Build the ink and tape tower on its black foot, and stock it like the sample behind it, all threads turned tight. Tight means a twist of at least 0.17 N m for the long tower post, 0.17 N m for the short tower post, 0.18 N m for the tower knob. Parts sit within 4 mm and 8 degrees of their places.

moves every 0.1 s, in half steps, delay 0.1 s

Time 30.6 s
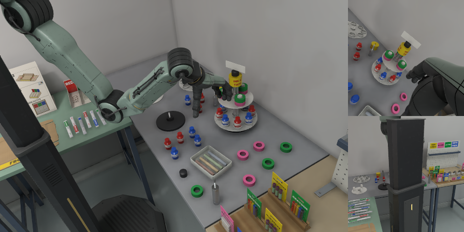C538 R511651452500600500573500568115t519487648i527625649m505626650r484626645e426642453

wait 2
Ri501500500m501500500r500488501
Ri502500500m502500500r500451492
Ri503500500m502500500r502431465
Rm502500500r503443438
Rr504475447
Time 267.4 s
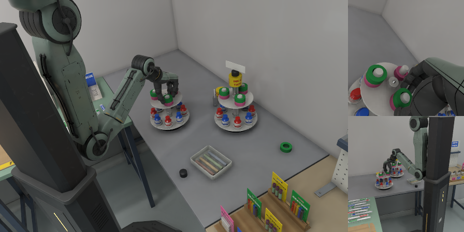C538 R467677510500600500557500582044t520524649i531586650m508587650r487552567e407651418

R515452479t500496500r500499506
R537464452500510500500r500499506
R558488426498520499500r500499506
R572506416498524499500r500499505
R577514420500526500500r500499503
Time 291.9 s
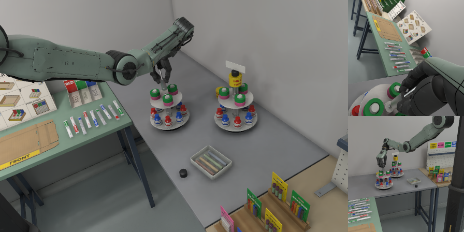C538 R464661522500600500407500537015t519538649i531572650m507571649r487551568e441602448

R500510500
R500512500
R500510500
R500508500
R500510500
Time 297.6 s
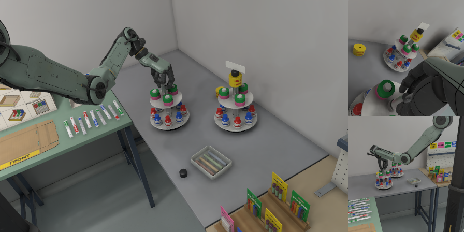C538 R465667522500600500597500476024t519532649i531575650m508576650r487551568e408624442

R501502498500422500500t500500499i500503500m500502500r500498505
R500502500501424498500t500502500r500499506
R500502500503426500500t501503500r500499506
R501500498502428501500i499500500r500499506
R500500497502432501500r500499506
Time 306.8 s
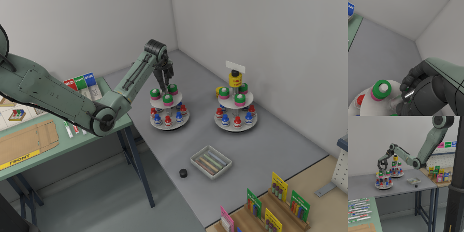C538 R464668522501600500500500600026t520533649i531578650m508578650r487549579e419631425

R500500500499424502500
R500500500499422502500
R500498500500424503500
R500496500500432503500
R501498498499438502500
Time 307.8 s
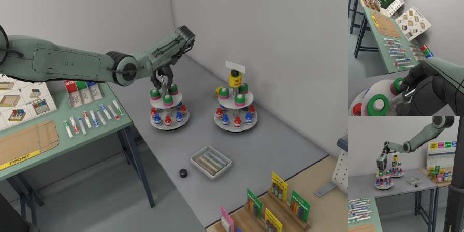C538 R465668522500600500407500538026t520533649i531578650m508578650r487549579e441601449

hold
hold
Rt500501500m500499500
Rt500505500i499496500m500495500
R500500500500502500500
Rt500504500i500496500m500495500
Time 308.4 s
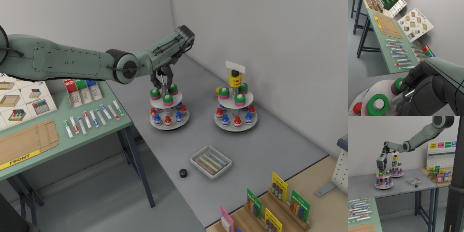C538 R464668522500600500407501537021t520536649i531576650m508576650r487549579e441601449

Rt500499500i500496500m500499500
R500500500500506500500t500504499i500499500m500498499
R500500500500524500500t501509498i499498499m500496498r500500497
R500500500500540500500t501512497i499497499m500495498
R500500500502552501500t501509498r500500496
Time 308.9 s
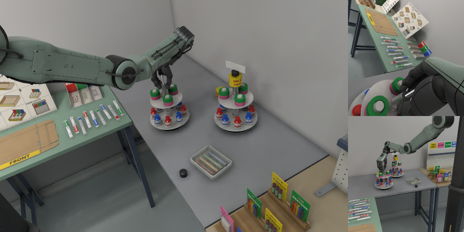C538 R464668522500600500413501549018t519538649i531574650m508574650r487549578e440605446

R500500500502562501500r500500497
R500500500500566500500t501510497i499495498r500500497
R500500500500570500500t501512497m500495498r500500497
R499500502500574500500r500501497
R499500502500576500500t501511497r500501497
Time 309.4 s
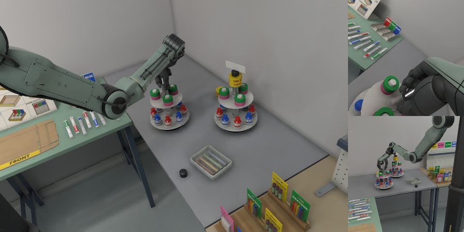C538 R464668522500600500457500590017t520538649i531574650m508574650r487549573e430622433

R499500502501574498500r500501497
R499500502501570498500
R500500503500568500500m499495498r500501498
R500500503498566499500
R500500503498566499500r500502498
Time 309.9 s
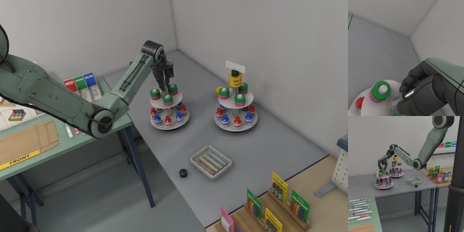C538 R464668522499600500523500597017t519538649i530574649m508573650r487551569e417632423

R500502503500566500500
R502502501500566497500
R502500501498566499500
R503502502498568499500
R503502502498568499500
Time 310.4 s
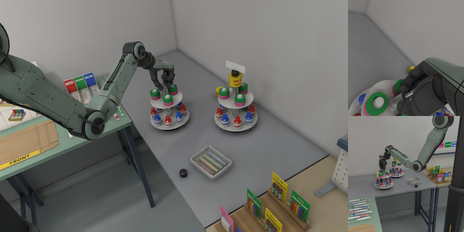C538 R464668522500600501580500560017t519538649i530574649m508573649r487552567e408634424

R502500501498570499500
R502502501497572500500
R503502502497576500500
R502500501497580500500
R502500501497580500500
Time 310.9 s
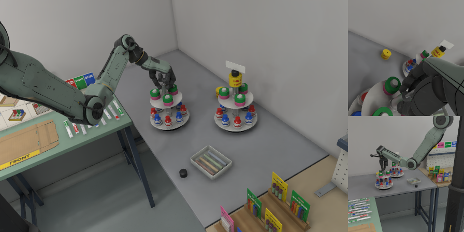C538 R464668522500600501600500502017t519537649i530573649m508573649r487552567e407629435

R503500500497578500500
R503500500496572499500t503513496
R503500500497558500500
R503500500497542500500
R504500498497522500500
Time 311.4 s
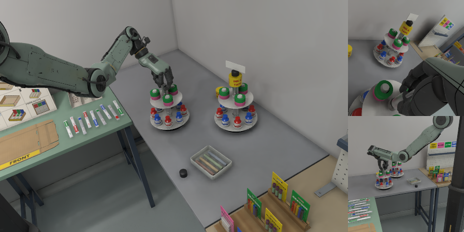C538 R464668522501600501579500439017t519538648i530573649m508573649r487552567e411612455

hold
hold
R500500500500500500500
hold
R503500500
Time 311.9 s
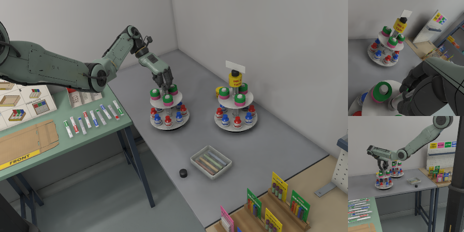C538 R464668522502600501577499437017t519538648i530574649m508573649r487552567e411611456

R503500500
Rt503510498i500497499m500496499
Rt501504499i500499499m500498499
R504500498498498503500t500499500i499500500m500501500
R504500498498496503500i500501500
R503500500498494503500i500501500m500501500
R501500498499476502500t501500500i500502500m500501500
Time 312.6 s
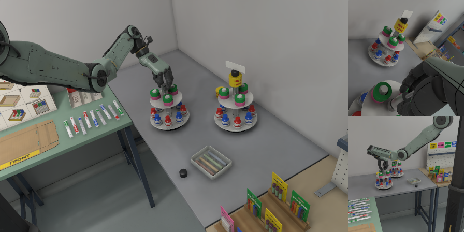C538 R464668522501600500578500438020t518535649i530574649m508574649r487552567e411611456

R500500497500450500500i500502500m500502500
R500502497500432500500t500500499m500502500
R498502499500424500500
R498502499500420500500
R501502498500420500500
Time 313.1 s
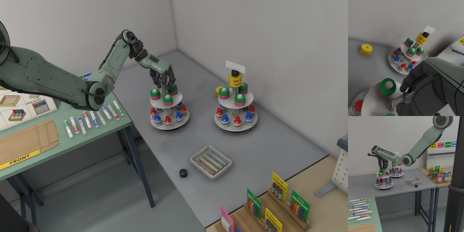C538 R464668522500600500598500481023t519534648i530576649m508576649r487552567e408623443

R501502498502422501500
R500500500502426501500
R500500500502428501500t500501500
R500500500502430501500
R500502500502432501500
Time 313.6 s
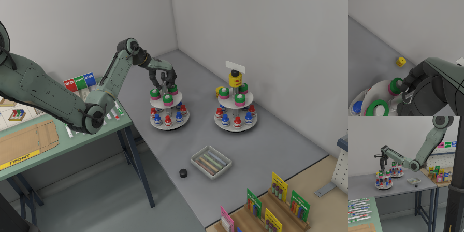C538 R464668522500600499587500550024t519534648i530576649m508577650r487552567e408633427

R500502500503434500500
R500500500502434501500
R500500500502434501500
R502500501502434501500m500501500r500499501
R502500501499432502500
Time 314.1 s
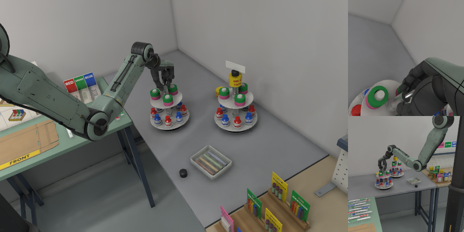C538 R464668522501600500540500591023t519535648i530576649m508577650r487552567e413634422

R500500500499430502500r500499503
R500500500500428503500
R500500500500428503500
R500498500500426503500t500500501i500501501m500501500r500499504
R500498500500422503500t500499501r500498506
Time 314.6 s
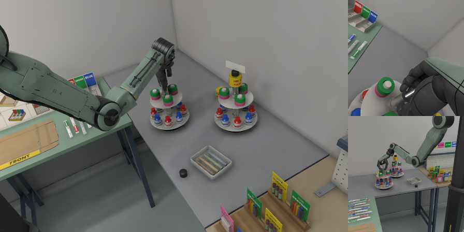C538 R464669522501600500476500597023t519535648i530576649m508577650r487551570e424628428

R500498500500422503500i500501500r500499506
R500498500499430502500i500501500r500499505
R500498500500438500500t501500500r500499504
R500498500500444500500
R500498500499452502500
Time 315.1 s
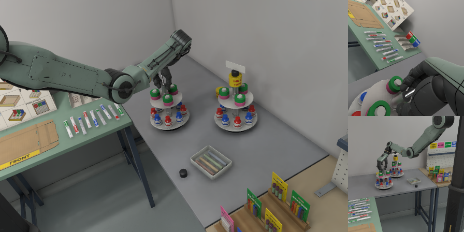C538 R464669522500600500417500555026t519534649i530578650m508578650r487548579e439608444

R500498500499466502500m501500500
R500500500500482500500
R498500499
hold
hold
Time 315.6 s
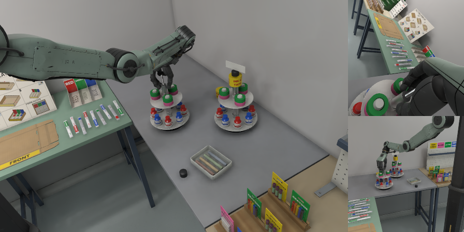C538 R464668522500600500407500536026t520534649i530578650m509578650r487548579e442600449

hold
R502500501500502500500t500501500
Rt500505500i500496500m500496500
R500500500500502500500t500505500
Rt500505500i500495500m500495500
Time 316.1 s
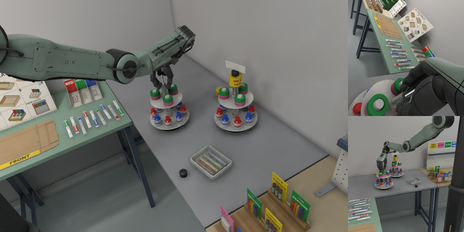C538 R464668522500600500407500537021t520536649i530576650m509576650r487548579e442601449

R498500499500502500500t500499500i500495500m500495500
R500500500500506500500t500504498i500499499m499499499
R500500500500522500500t501510497i500498498m499498498r500501497
R500500500500540500500t502515496i499496498m499496498r500500496
R500500500500552500500
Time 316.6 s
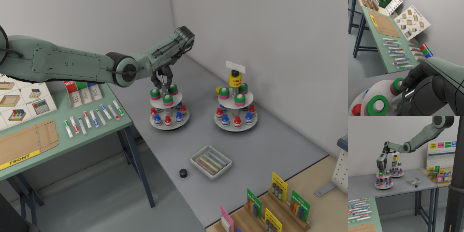C538 R464669522500600500411500545018t519537648i531574649m508574649r487548579e440604446

R497500500500562500500i499495499r500500497
R497500500500568500500r500500497
R499500502500570500500r500500497
R499500502501574498500r500501497
R499500502501576498500r500501497
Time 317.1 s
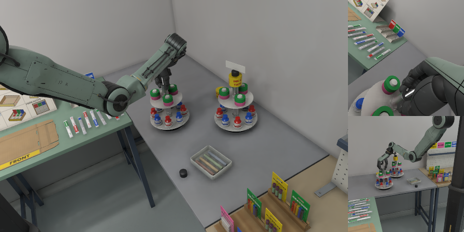C538 R464668522499600500450500587017t519538648i531574650m507574649r487548573e430622433

R499500502500574500500
R499502502498570499500i499494498r500501497
R500502503500568497500
R500500503500566497500
R500500503498566499500r500502499
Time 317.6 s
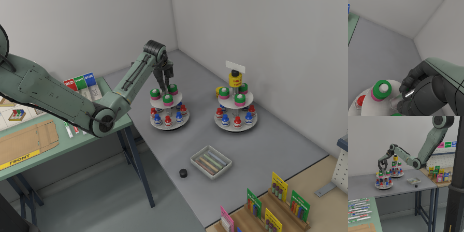C538 R464668521500600500523500597017t519538648i531574649m507573649r487550568e415633422

R500502503498566499500
R500502503500566497500
R500500503500566497500
R500502503498568499500
R502502504498568499500
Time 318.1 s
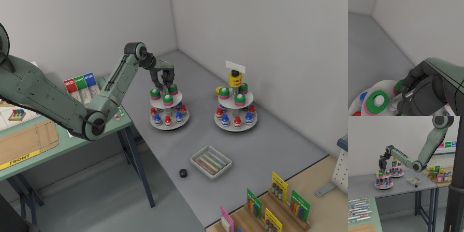C538 R464668522500600501572500570017t519538648i531574649m507573649r487552567e409634423

R503500502498570499500
R502500501498574499500
R503502502496576499500
R503502502496578499500
R502500501497580500500
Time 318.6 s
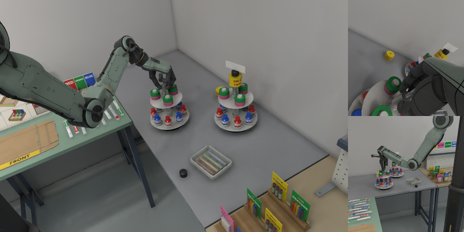C538 R464669522500600501600500509017t519538648i531574649m507573649r487552567e407629435

R502500501497578500500
R503500500496572499500
R503500500497558500500
R503500500497542500500
R503500500497522500500
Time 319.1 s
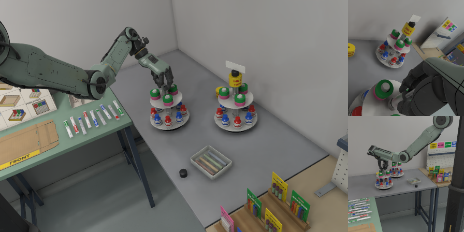C538 R464669522500600501583500445016t518538648i531574649m507573649r487552567e410614453

hold
hold
Rt502510498i499496499
R501500498499496502500t501503500i500499500m500499500
Rt500499500i500501500m500501500
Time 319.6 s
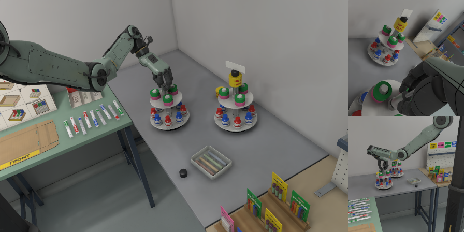C538 R464669522500600501577500437017t518538649i531574649m507573649r487552567e412611456

R503500500498492499500
R503502500498470499500i500501500m500501500
R500502500500446500500t500500499i500502500m500502500
R500500497500430500500t500499500i500503500m500503500
R500500497500422500500i500501500
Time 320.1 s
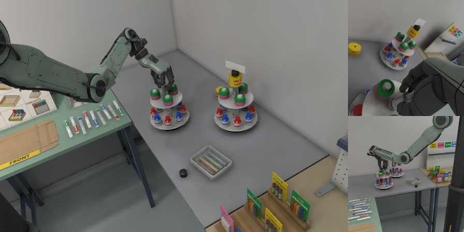C538 R464669522500600500595500469023t518535648i531576649m507576649r487552567e408621446

R500500497500420500500t500499500
R500500500500422500500
R500502500502424501500r500499501
R500502500502426501500t501500500i500501500m500501500r500498505
R500500500503428500500r500499506
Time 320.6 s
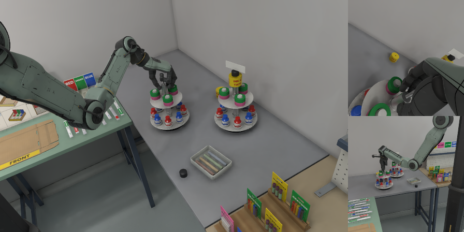C538 R464669522500600499594501534024t518534649i531576649m507577650r487551568e407631431

R500500500503432500500i500502500m501501500r500499506
R500500500502434501500r500499506
R500500500502434501500r500498505
R502500501502434501500r500499504
R502502501502434501500
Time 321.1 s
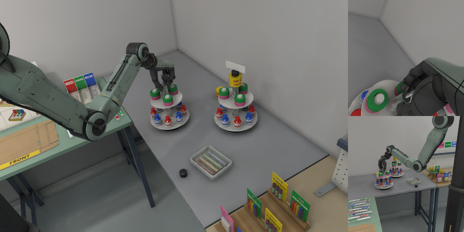C538 R464669522501600500549500587026t519534649i531578649m508579650r487549579e411634422

R503500500499434502500
R501500498499432502500
R500500500500432503500
R502500501500430503500
R502498501500426503500
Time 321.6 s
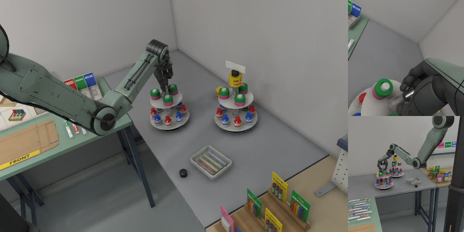C538 R464669522501600500487500599026t519534649i531578649m508579650r487549579e422629426

R500498500500424503500
R500500500499422502500
R500500500499424502500
R500498500499432502500
R500498500500438500500
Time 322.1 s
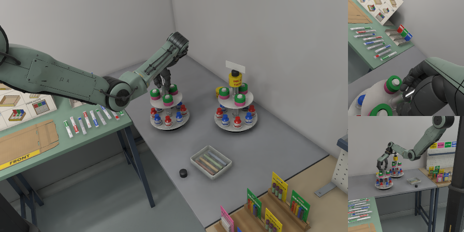C538 R464669522500600500426500567026t519534649i531578649m508579650r487549579e435614439

R498498499500446500500
R498498499499456502500
R500498500499468502500
hold
hold
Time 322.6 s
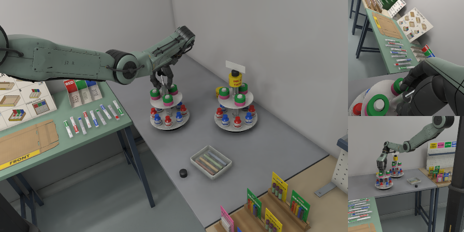C538 R464669522500600500407500537026t519534649i531578649m508579650r487549579e441601449

hold
hold
Rt500501500m500499500
Rt500505500i500497500m500496500
R499500502500502500500m500496500
Rt500501500i500497500m500495500
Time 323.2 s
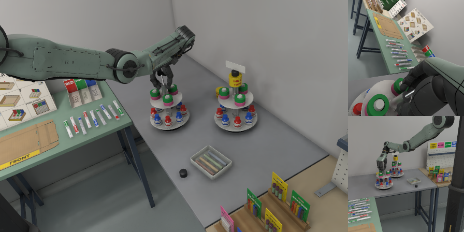C538 R464669522500600500407500537022t519536649i531577649m508576650r487549579e442601449

Rt500499499i500496500m500495500
R500500500500506500500t500499500m499500500
R500500500500524500500i500496501m500501500
R501500498500540500500i500499500
R501500498500552500500t501505499i499499499m500496499
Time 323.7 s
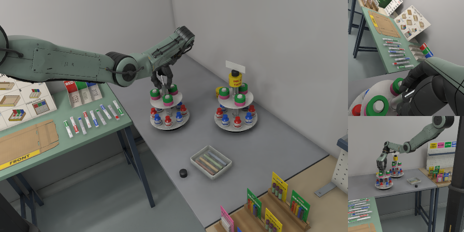C538 R464669522500600500411500545021t519534649i531573650m508574650r487549579e440604447

R500500500501562498500t501510497i499497498m500494498r500500497
R500502500501568498500t501513496i499495498m499492497
R500502500500570500500r500500496
R500500500500574500500t501511497i499494498r500500497
R500500500500576500500m500494498r500500497
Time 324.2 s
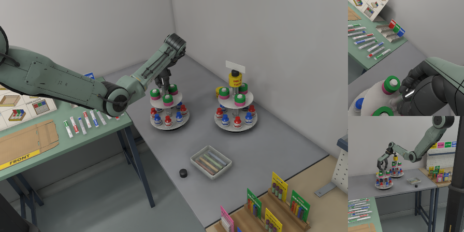C538 R464669522500600500457500590017t519537648i531573649m508573650r487549576e427625430

R500500500500572500500r500500497
R500500500500570500500r500501497
R499502502501568498500r500501497
R500500500500566497500
R500500500498566499500i499495499r500501497
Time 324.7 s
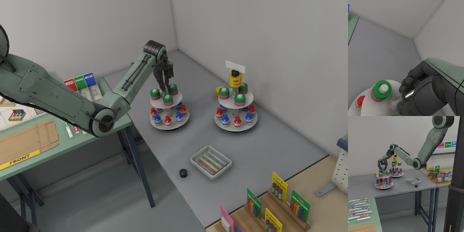C538 R464669522500600500523500597017t519537648i531572649m508572650r487550571e415633422

R500502500500566500500
R500502500500566500500
R500502500500566500500r499501499
R500502500498568499500
R500502500498568499500
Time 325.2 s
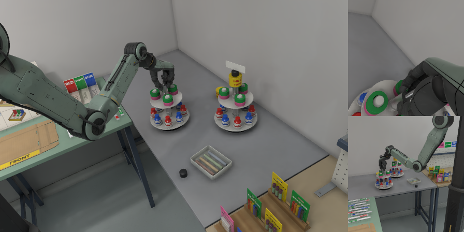C538 R464669522500600501572500570017t519537648i531572650m508572650r486551568e409634423

R500502500497570500500
R500502500499572502500
R500502500500576500500
R500502500498578499500
R500502500497578500500
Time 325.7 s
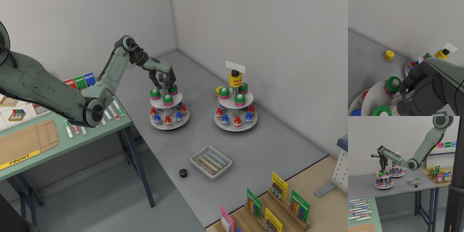C538 R464669522500600501600500501017t519537648i531572650m508572650r486552568e407626439

R500500500497576500500
R500500500500572500500
R500500500500558500500
R500500500499540502500
R500500500499522502500
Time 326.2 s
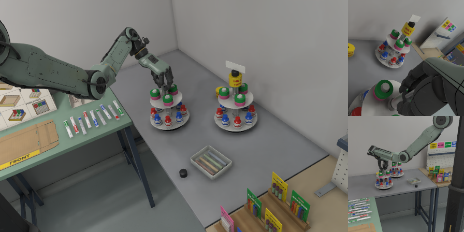C538 R464669522501600500583500444017t519537648i531572650m508572650r486552568e410614453

Rt500509498i499496499m500495498
Rt499507499i499497499m500496499
hold
Rt500506499i499497499m500497499
R500502500500498500500t500502499i500499500m500499499
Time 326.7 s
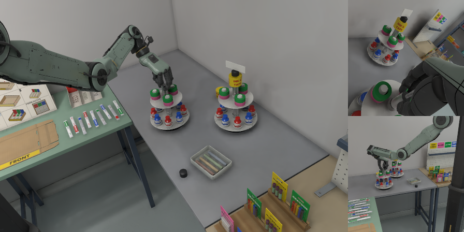C538 R464669522500600500577500437017t519536649i531573650m508572650r486552568e412610456

Rt500500499i501500500m500500499
R500502500500496500500t500499500i500501500m500501500
R500500500500492500500m500501500
R500500500500470500500t500499500i500501500m500501500
R500500500500446500500t500498500i500503500m500503500
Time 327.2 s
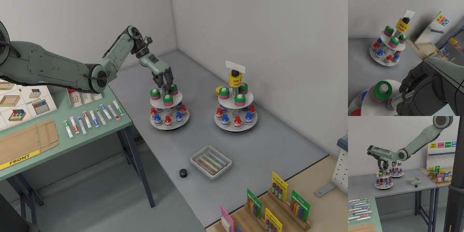C538 R464669522500600500581500442021t519535649i531574650m508574650r486552568e411612455

R500500500501430498500m500503500
R500498500503422500500r500500501
R501500498502422501500t500501500i500502500m500503500r500498505
R501500498500422500500m500502500r501497508
R500502500501424498500r501498508
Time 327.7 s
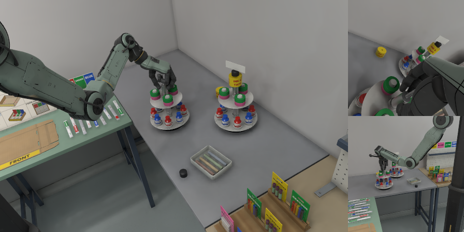C538 R464669522500600499600501506026t519533649i531577650m508578650r486550571e407627438

R500502500503428500500r500499506
R500500500502430501500r500500504
R500498500502432501500
R502500501502434501500
R503502500502434501500
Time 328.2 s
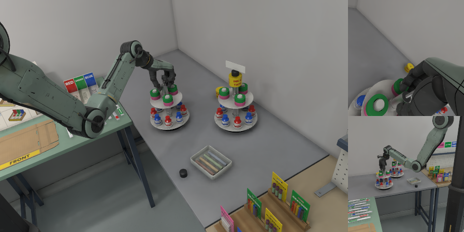C538 R464669522500600499574500568026t519534649i531578650m508579650r487549579e408634425

R503500500502434501500
R500498500502434501500
R500498500502434501500
R502500501500434503500
R502500501500432503500
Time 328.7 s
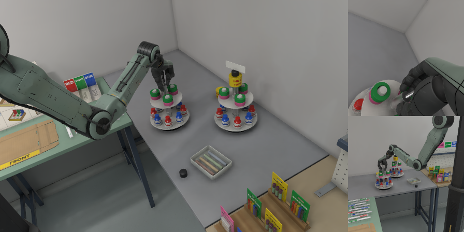C538 R464669522501600500513500599026t519534649i531578650m508579650r487549579e417632423

R502500501500430503500
R501500498500428503500
R501498498499424502500
R500498500499420502500
R500498500499424502500
